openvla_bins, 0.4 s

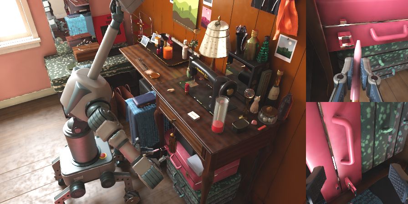R 75 401 1591, 68 11 72, -49 80 34, 96. L -13 335 1674, 94 15 31, 16 60 -78, 12. Base. Camera 1619, -3 -79 -62

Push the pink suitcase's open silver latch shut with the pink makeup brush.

146 120 152 128 129 129 151 140 143 154 126 120 138 0 128 128 128
